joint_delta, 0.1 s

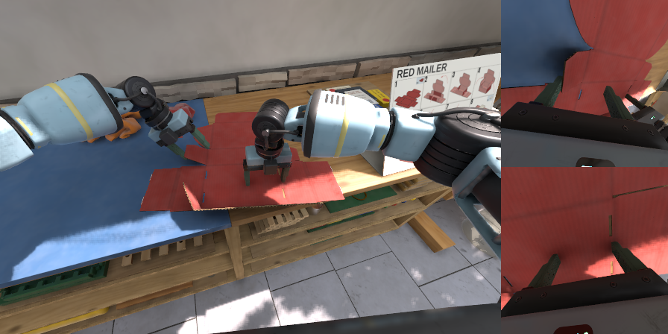R joints 117 21 -96 86 -94 82 -117, 549 -79 15, 1 0 -100, 4 -100 0, 96. L joints 122 27 -101 61 -59 66 -154, 650 130 56, -1 -48 -88, -1 -88 48, 76. Torso joints 341. Base. Head -5 49. Camera 212 -6 459, 66 -6 -75, -8 -100 0

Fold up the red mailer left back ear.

R489500493497493489491501 L536439473481468528562499 B500500500
